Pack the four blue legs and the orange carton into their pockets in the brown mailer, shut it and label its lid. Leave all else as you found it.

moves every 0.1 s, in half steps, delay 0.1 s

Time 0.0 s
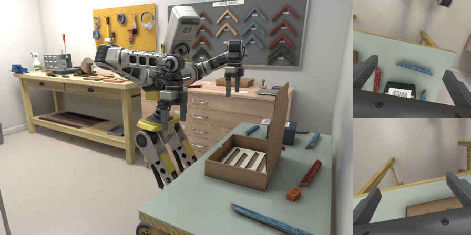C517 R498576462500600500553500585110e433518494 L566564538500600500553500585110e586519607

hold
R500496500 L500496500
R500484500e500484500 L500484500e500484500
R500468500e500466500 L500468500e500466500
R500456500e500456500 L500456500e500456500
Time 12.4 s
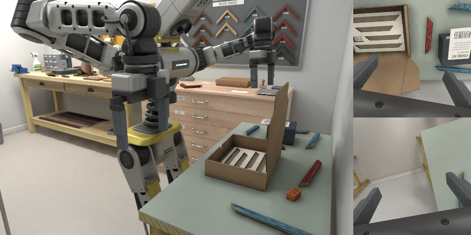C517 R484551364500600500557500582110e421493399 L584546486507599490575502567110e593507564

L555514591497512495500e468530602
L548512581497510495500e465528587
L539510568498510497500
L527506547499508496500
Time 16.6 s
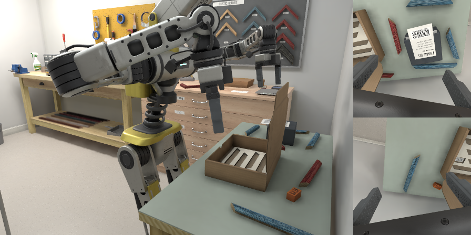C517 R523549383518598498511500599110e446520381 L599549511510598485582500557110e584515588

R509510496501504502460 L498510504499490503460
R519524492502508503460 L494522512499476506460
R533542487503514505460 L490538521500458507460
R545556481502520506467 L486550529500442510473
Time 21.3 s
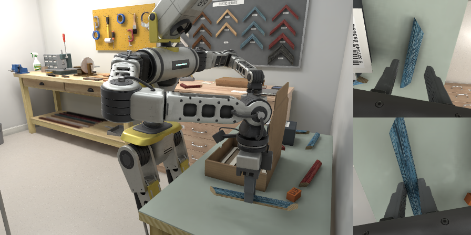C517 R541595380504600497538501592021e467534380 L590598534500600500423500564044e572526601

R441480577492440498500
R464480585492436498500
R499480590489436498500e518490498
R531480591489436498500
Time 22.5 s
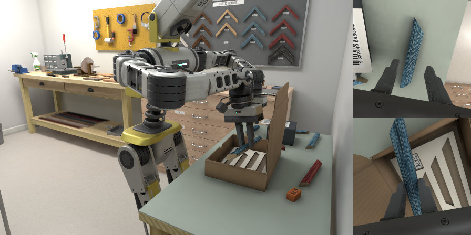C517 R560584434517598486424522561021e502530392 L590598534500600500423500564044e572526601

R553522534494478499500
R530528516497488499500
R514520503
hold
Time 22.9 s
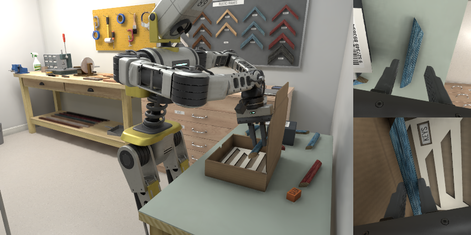C517 R570589440519597485416524548021e508532397 L590598534500600500423500564044e572526601

hold
hold
R502516499
R506534498
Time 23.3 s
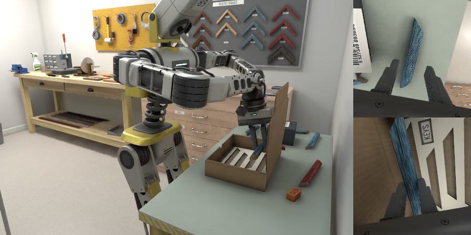C517 R570591440519597485416524548021e508533397 L590598534500600500423500564044e572526601

R511546498
R511550498
R506540498
R502528499
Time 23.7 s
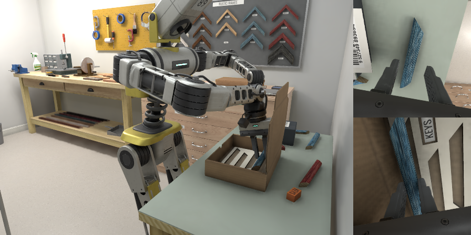C517 R572601439519597485416524548021e509538399 L590598534500600500423500564044e572526601

R500518500
R500514500
R500508500
hold
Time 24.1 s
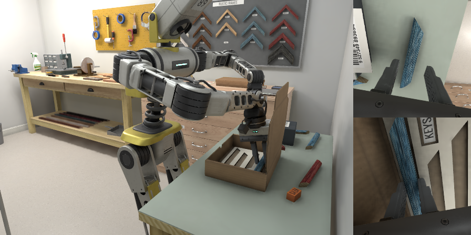C517 R572604439519597485416524548021e509540399 L590598534500600500423500564044e572526601

R499500503
R502500506
R503500508
R502500506
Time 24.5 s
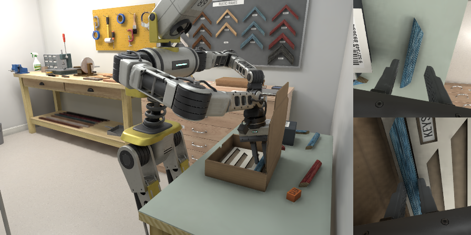C517 R572604440519597485416524548021e510540400 L590598534500600500423500564044e572526601

R501502502502500499500
R500504500503500498500
R500504500503500498500
hold
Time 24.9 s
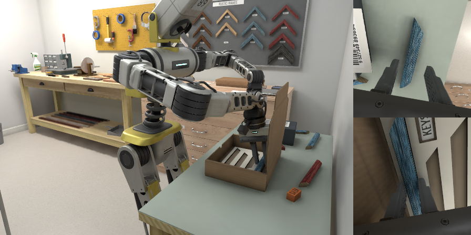C517 R572605440520597486416524549021e509541400 L590598534500600500423500564044e572526601

R500502500502500499500
R497502499
R497502499502502499500
R499500498
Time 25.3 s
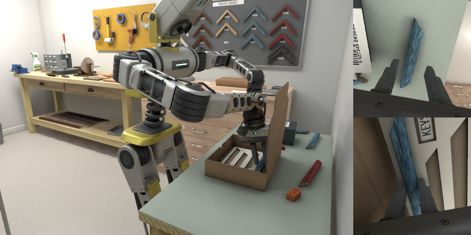C517 R572605440521597487417525550021e508541399 L590598534500600500423500564044e572526601

hold
hold
R500500500500498500500
hold
hold
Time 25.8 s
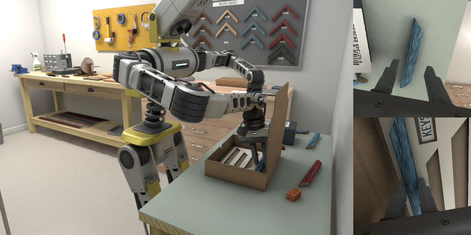C517 R572605440521597488416524549021e508541399 L590598534500600500423500564044e572526601

R500500500500500500510 L501512502
R500500500500500500508 L502526503500502500500
L502534503500504500500
R500498500 L502534503
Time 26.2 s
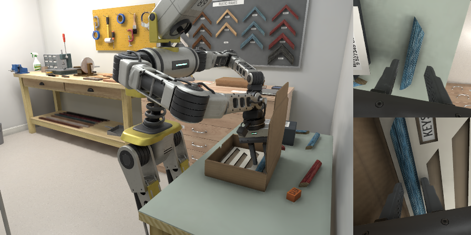C517 R572605440521597488416524549029e508541399 L590602534500600500424500565044e573527601

R498486501 L501530502
R494470502500500500515 L500524500500500500488
R483456497503502501500e489474484
R471450486506504498500e474470472 L500502500500500500468
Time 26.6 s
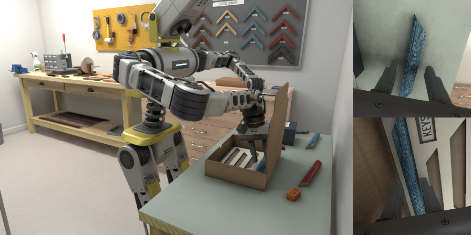C517 R571601440521597488416524549044e507538397 L590608534500600501424500565032e574528600

R451454464512506499500
R431462446519510499500
R421472431522512497500
R419480425523512499500
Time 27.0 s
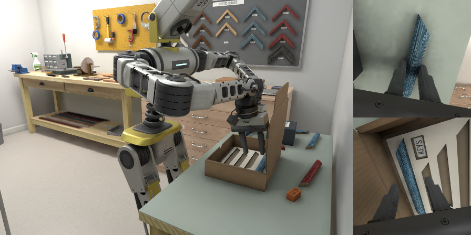C517 R559591431522597497420520557044e487535385 L591608534500600500424500565021e574528600

R426484417524512500500 L500500500
R438490409524512500500
R457500399526512502500
R482506393526512502500
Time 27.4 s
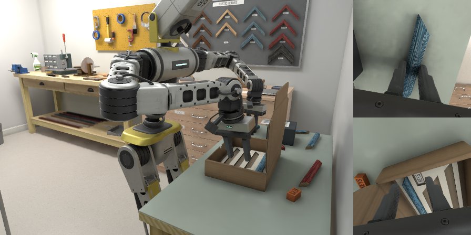C517 R544588412523596513426509566044e461534380 L590608534500600500424500565021e574528600

R516512397523512501500e490498500
R548516404521512502500
R577518421518510502500
R592520444514508503500
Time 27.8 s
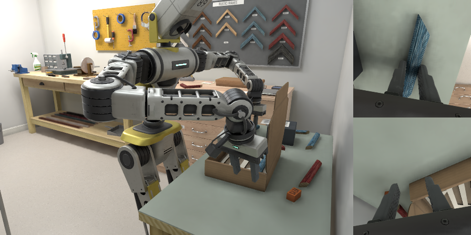C517 R549591390524593528432495573044e467536380 L590608534500600501424500565021e574528600

R602520476511506502500
R604520506508504502500
R594518535
R577514556e574502534
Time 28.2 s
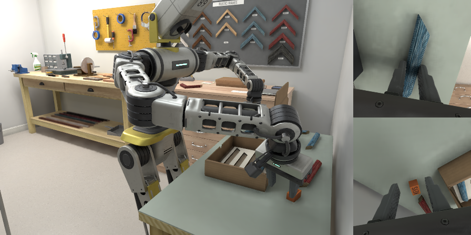C517 R568595385524590535435488575044e486539385 L591608534500600501424500565021e574528600

R555510555
R534506542
R515504521
R503500508500500500500
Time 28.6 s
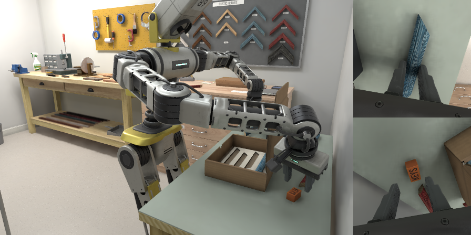C517 R581597397524591535435488575044e498540391 L591608534500600501424500565021e574528600

hold
hold
L500486500
L499468498499504498500
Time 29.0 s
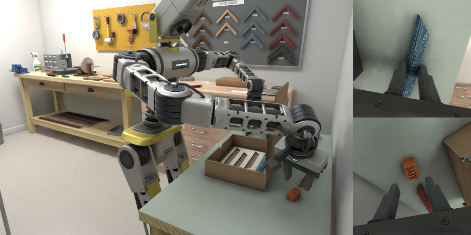C517 R581597397524591535435488575044e498540391 L591606534500600501424500565021e574528600

R500500500 L497444492499516498500
L494426487499530498500
L491426480501546497500
L488436472501560497500
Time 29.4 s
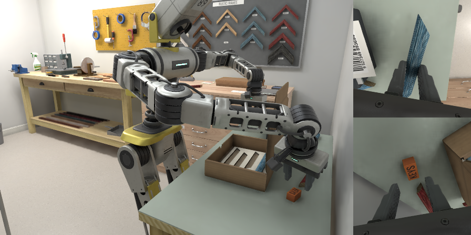C517 R581597397524591535435488575044e498540391 L589592532502600499440502580021e572526601

L487448463501566497500
Re500502500 L486458459501568494500e530486472
L488468457501568494500
L488474455502568496500
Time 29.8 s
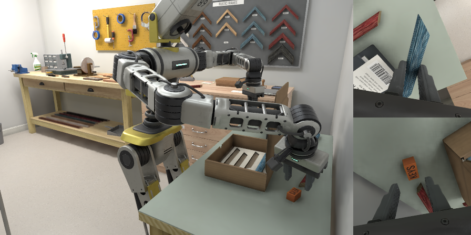C517 R581597397524591535435488575044e498540391 L586582523505600498488502599021e578523596

L485480450504566495500
L487484446504566495500
L488490443504566495500
L485494440504566495500
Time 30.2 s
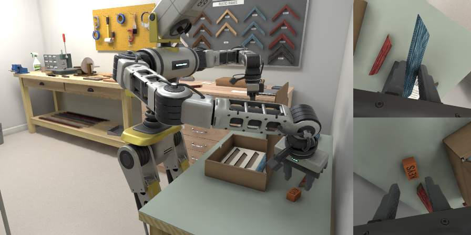C517 R581597397524591535435488575044e498540391 L583579511508600498539498592021e587521584

L486498437504568495500e534484430
L486500434504568495500
L485500433504566492500
L484502431505566494500
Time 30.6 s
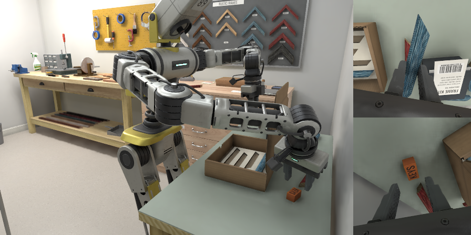C517 R581597397524591535435488575044e498540391 L580578497512599497579493561021e594519567

L484504431505566494500
L483506429507566493500
L482506428507566493500e508494412
L483508426507566493500e502494414
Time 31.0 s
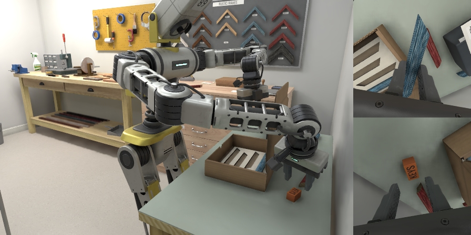C517 R581597397524591535435488575044e498540391 L576580481515599496598486514021e597518549

L482510425509568492500e497492415
L482514425510566493500
L482524425508560494500
L483534429508552494500
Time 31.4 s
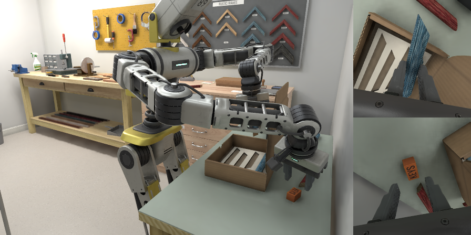C517 R581597397524591535435488575044e498540391 L572583464518598495592482465021e596518530

L488534447504534495500
L491532470502516499500
L496518488500506500500
L499506496
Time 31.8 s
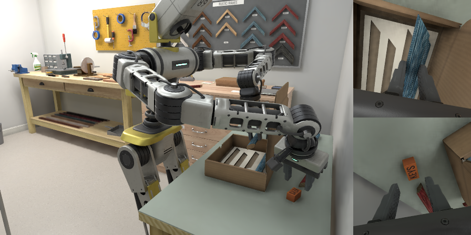C517 R581597397524591535435488575044e498540391 L570590456519598495584481449021e594521521

hold
hold
L498516494
L495534489
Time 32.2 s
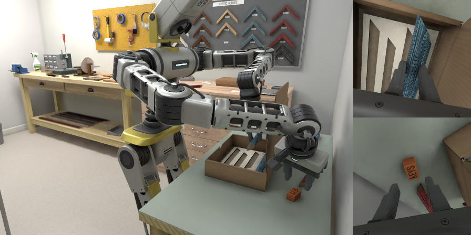C517 R581597397524591535435488575044e498540391 L570591455519598495584481449021e593522520

L493546483
L492550481
L496540488
L499528496
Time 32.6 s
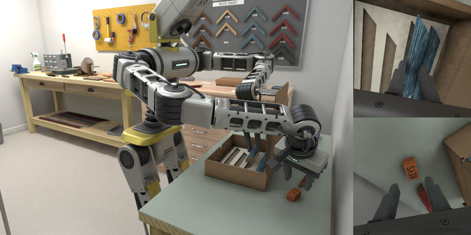C517 R581597397524591535435488575044e498540391 L569600452519598495584481449021e592527517

L500520500
L500514500
hold
L497502499
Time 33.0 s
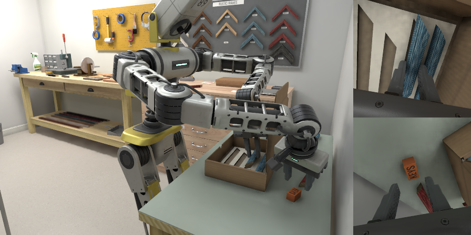C517 R581597397524591535435488575044e498540391 L569604452519598495584481449021e591530516

L496500498500502500500
L495500496
L497500495
L497500495e497494492
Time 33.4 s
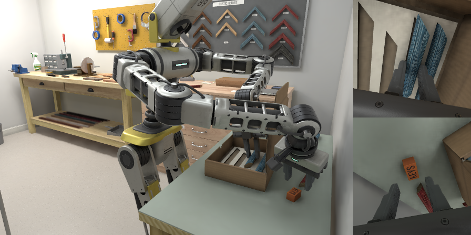C517 R581597397524591535435488575044e498540391 L568604451519598495584481449021e591530515

L498502497498500501500
L500504500496500501500
L501504502494500502500
hold
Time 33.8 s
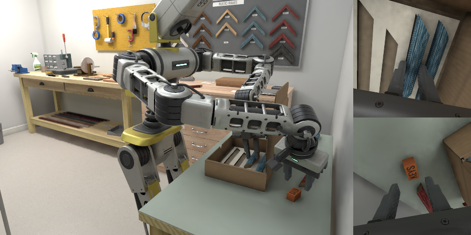C517 R581597397524591535435488575044e498540391 L568605451518598492584480449021e591530516

L498502501497500502500
L499504503498498504500
L501506502502498511500
L501508502508498519500
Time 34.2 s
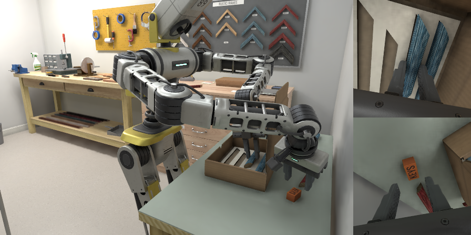C517 R581597397524591535435488575044e498540391 L568605451515599492585483449021e592530517

L501510502511500524500
L501510502511500524500
L501508502506500515500
hold
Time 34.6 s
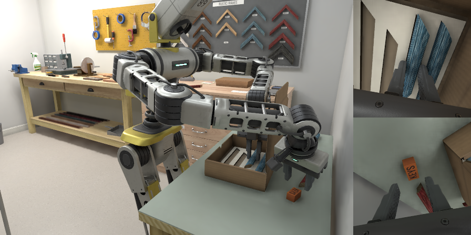C517 R581597397524591535435488575044e498540391 L568605451501600500586499449021e592532517

hold
L501504502498500497500
L501502502495500493500
L498498501494500487500
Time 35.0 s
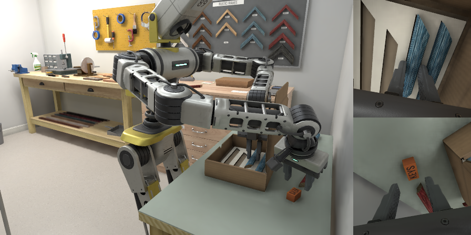C517 R581597397524591535435488575044e498540391 L568605451504600499586496448021e592532517

L498494501492500481500
L497492499492502481500
L499494498493502486500
L498496497494500492500
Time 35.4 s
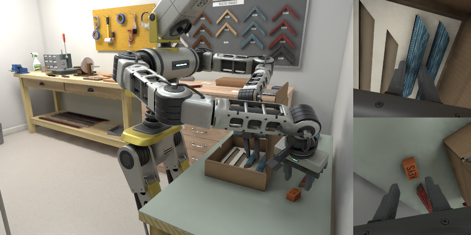C517 R581597397524591535435488575044e498540391 L568604451516598493584482449021e592530516

L497498495498500497500
L498502497498500501500
L500504500497500502500
L501504502495500503500
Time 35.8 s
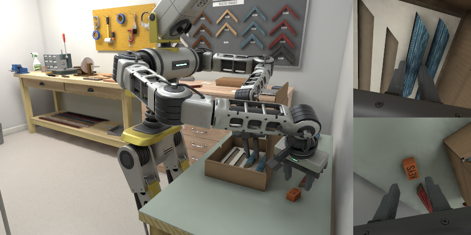C517 R581597397524591535435488575044e498540391 L567604451517598491584481449021e591530516

hold
L498502501498500501500
L498502501498498501500
L501504502502498511500e501496502
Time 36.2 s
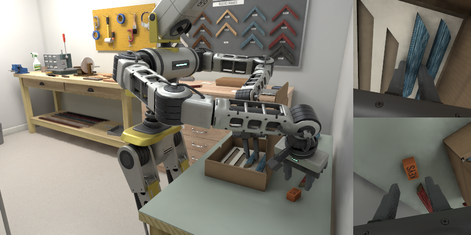C517 R581597397524591535435488575044e498540391 L567605451515598489584481450021e592531518

L503504501508500519500
L503504501512500521500
L502504499512500521500
L500502500507500514500
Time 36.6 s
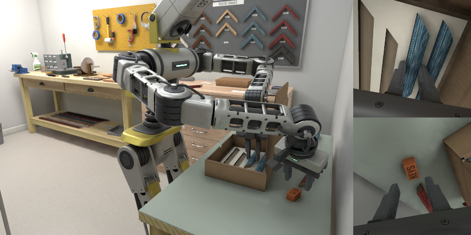C517 R581597397524591535435488575044e498540391 L568606451502600495586495449021e592531518

L500500500
hold
hold
R501514504500500500497 L500500500500500500510
R498526508 L500500500500500500508
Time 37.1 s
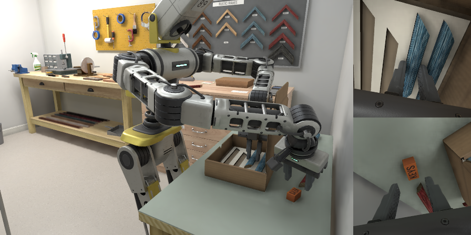C517 R582597397524591535435488575044e498541391 L568606451498600497586500449021e592532518

R498534508
R498534504501500502497e503510508 L500498500
R499530503e503506508 L500486500
R501526502500500500497 L501472502502502499515
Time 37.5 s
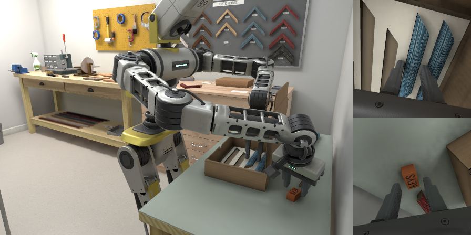C517 R581604398523591535435487575038e499543393 L568605451498600497586500449029e592531518

R498516501 L503456508
R499504498500502500497 L506446520500506500500
L515450550500514500500
R500498500500500500497 L526458577499522498500
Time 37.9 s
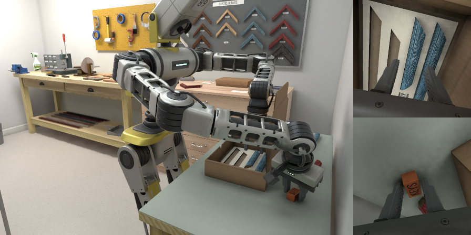C517 R581607398523591535436487576032e499544393 L569595454499600498584500446044e595526524

L539468592499528498500
R500500500499500498497 L549474600502530499500
L558478598502532499500e504482611
R500500500500500500497 L565482594502534499500e494484608
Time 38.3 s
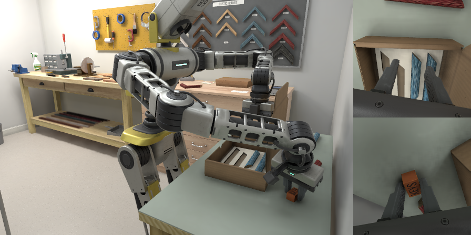C517 R581607398524591535436488576026e498544393 L578588475499600497571499429044e598522548

L570484591502534499500e487492604
R500500500500500500497 L573486588503534501500e480498591
R500500500500500500500 L578486585502534499500e476496582
L581488583502534499500
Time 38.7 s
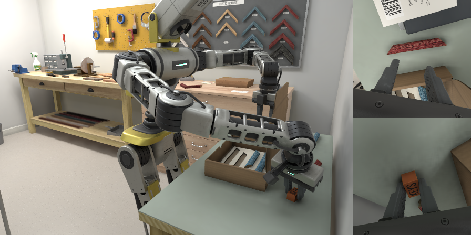C517 R581607399524591535436488575023e498545393 L594585495499600498550499414044e593521570

R501500502500500500496 L584488580502536499500
R500502500500500500509 L583492579502538499500
L585496578502538499500
L587502576502538499500
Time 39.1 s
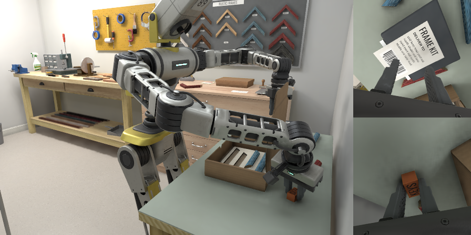C517 R581607399524591535435488575023e498544393 L612583513499600499525499403044e588522582

L588512571501542497500
L584526561501544497500e496502505
L570544542502542499500
L554556519502538499500
